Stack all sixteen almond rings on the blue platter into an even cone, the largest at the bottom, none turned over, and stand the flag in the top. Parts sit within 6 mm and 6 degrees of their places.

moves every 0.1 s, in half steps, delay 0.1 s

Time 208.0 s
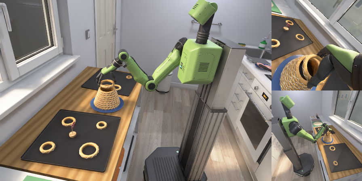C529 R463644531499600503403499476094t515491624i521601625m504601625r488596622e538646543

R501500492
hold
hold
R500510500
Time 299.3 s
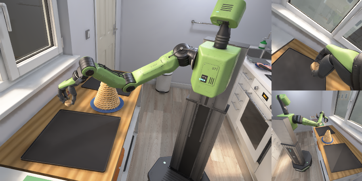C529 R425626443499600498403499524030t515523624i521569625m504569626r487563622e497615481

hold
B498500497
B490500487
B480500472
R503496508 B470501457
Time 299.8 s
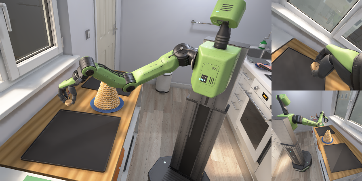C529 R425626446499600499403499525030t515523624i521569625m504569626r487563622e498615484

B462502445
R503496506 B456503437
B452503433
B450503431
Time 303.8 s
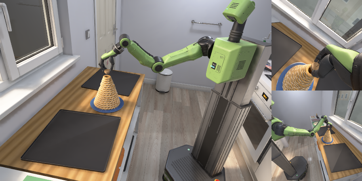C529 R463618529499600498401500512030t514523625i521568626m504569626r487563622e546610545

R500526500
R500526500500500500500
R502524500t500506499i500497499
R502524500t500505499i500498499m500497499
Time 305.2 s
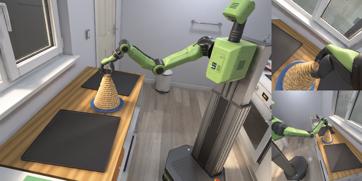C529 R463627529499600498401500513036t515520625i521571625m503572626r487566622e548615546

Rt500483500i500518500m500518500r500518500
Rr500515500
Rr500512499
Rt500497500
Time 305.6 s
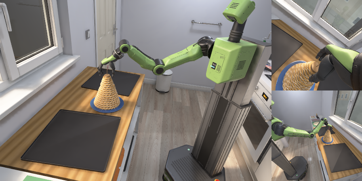C529 R463627529499600498401500513070t515504625i521589625m503589626r487585622e548615546

hold
R500498500
R500482500
R500460500
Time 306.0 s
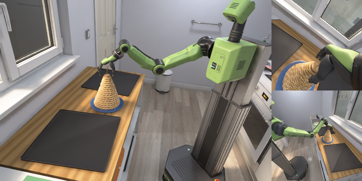C529 R463626529499600498401500513073t515503625i521590625m503590626r487591621e548615546

R500436500500498500500
R500418500500496500500
R502406502500494500500
R504404513502494500500
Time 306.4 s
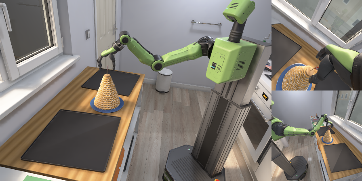C529 R463611529499600498401499511073t515503625i521590625m503590626r487591621e545608545

R512422544506500503500
R522444572509504507500
R527458580513506508500
R528466575513506506500
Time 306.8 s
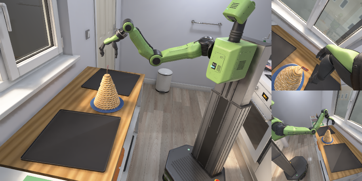C529 R466595540496600504401495511073t515503625i521590625m503591626r487591621e542600549

R524476558509506505500
R521482539508504503500
R511490520
R503498506502500500500
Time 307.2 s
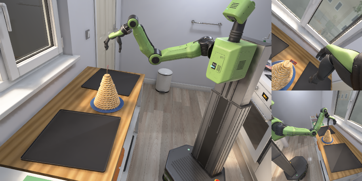C529 R471590552492599511401491514073t515503625i521590625m503591626r487591621e542601557

hold
hold
hold
hold
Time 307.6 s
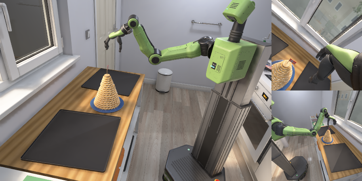C529 R471590552492599511401491514073t515503625i521590625m503591626r487591621e543601557

hold
hold
hold
hold
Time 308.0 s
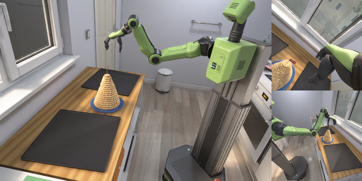C529 R471590552492599511401491514073t515503625i521590625m503591626r487591621e543601557

hold
hold
hold
hold
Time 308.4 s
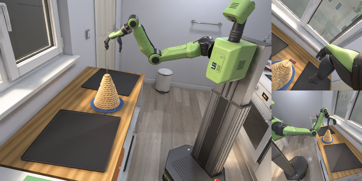C529 R471590552492599511401491514073t515503625i521590625m503591626r487591621e543601557

done
